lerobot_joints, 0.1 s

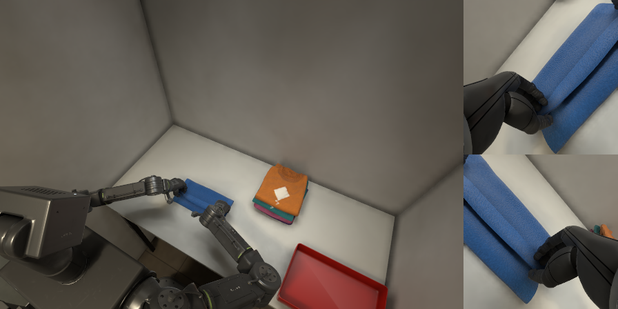R joints 47 35 -81 104 18 -66 68, 491 -71 33, 0 0 -100, 98 18 0, 16, tips 13 25 105, 18 54 106, 3 54 105, -10 53 102, -23 55 92. L joints 23 38 -49 107 18 -65 43, 491 141 32, 0 0 -100, -98 19 0, 16, tips 13 -25 104, 18 -54 105, 3 -53 105, -10 -54 102, -24 -55 92. Torso joints 781. Base. Camera 100 -367 1069, 54 31 -78, 49 -87 -1
{"right_j1.pos": 47.2, "right_j2.pos": 34.6, "right_j3.pos": -80.7, "right_j4.pos": 104.1, "right_j5.pos": 17.9, "right_j6.pos": -65.8, "right_j7.pos": 67.9, "right_grip.pos": 19, "right_thumb_x.pos": 12.6, "right_thumb_y.pos": 25.4, "right_thumb_z.pos": 104.8, "right_index_x.pos": 17.7, "right_index_y.pos": 53.8, "right_index_z.pos": 105.6, "right_middle_x.pos": 3.5, "right_middle_y.pos": 53.5, "right_middle_z.pos": 105.5, "right_ring_x.pos": -10.4, "right_ring_y.pos": 52.7, "right_ring_z.pos": 102.1, "right_little_x.pos": -22.9, "right_little_y.pos": 54.5, "right_little_z.pos": 92.1, "left_j1.pos": 23.5, "left_j2.pos": 37.7, "left_j3.pos": -49.2, "left_j4.pos": 107.3, "left_j5.pos": 17.6, "left_j6.pos": -64.6, "left_j7.pos": 43.0, "left_grip.pos": 20, "left_thumb_x.pos": 12.6, "left_thumb_y.pos": -25.1, "left_thumb_z.pos": 104.3, "left_index_x.pos": 17.8, "left_index_y.pos": -53.5, "left_index_z.pos": 105.4, "left_middle_x.pos": 3.2, "left_middle_y.pos": -53.5, "left_middle_z.pos": 105.3, "left_ring_x.pos": -10.4, "left_ring_y.pos": -53.9, "left_ring_z.pos": 102.2, "left_little_x.pos": -23.5, "left_little_y.pos": -54.9, "left_little_z.pos": 91.9, "t1.pos": 781.4, "forward.pos": 0.0, "left.pos": 0.0, "turn_left.pos": 0.0}

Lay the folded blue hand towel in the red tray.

{"right_j1.pos": 46.5, "right_j2.pos": 35.1, "right_j3.pos": -80.8, "right_j4.pos": 105.4, "right_j5.pos": 17.1, "right_j6.pos": -66.5, "right_j7.pos": 68.5, "right_grip.pos": 30, "right_thumb_x.pos": 12.6, "right_thumb_y.pos": 19.4, "right_thumb_z.pos": 104.7, "right_index_x.pos": 17.7, "right_index_y.pos": 58.8, "right_index_z.pos": 105.5, "right_middle_x.pos": 3.4, "right_middle_y.pos": 59.5, "right_middle_z.pos": 105.5, "right_ring_x.pos": -10.4, "right_ring_y.pos": 59.7, "right_ring_z.pos": 102.1, "right_little_x.pos": -22.9, "right_little_y.pos": 61.5, "right_little_z.pos": 92.1, "left_j1.pos": 22.5, "left_j2.pos": 38.4, "left_j3.pos": -49.1, "left_j4.pos": 108.9, "left_j5.pos": 17.1, "left_j6.pos": -64.9, "left_j7.pos": 43.6, "left_grip.pos": 31, "left_thumb_x.pos": 12.6, "left_thumb_y.pos": -18.1, "left_thumb_z.pos": 104.3, "left_index_x.pos": 17.8, "left_index_y.pos": -59.5, "left_index_z.pos": 105.4, "left_middle_x.pos": 3.2, "left_middle_y.pos": -59.5, "left_middle_z.pos": 105.3, "left_ring_x.pos": -10.4, "left_ring_y.pos": -59.9, "left_ring_z.pos": 102.2, "left_little_x.pos": -23.5, "left_little_y.pos": -61.9, "left_little_z.pos": 91.9, "t1.pos": 781.4, "forward.pos": 0.0, "left.pos": 0.0, "turn_left.pos": 0.0}
